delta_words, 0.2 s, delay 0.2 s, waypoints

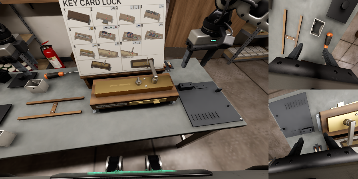R 236 270 334, 0 100 0, -99 0 -12, 70. L -466 317 367, 0 100 0, -22 0 97, 70. Base. Head -1 53. Camera 465, 0 80 60, 100 0 0

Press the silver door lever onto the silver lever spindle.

done
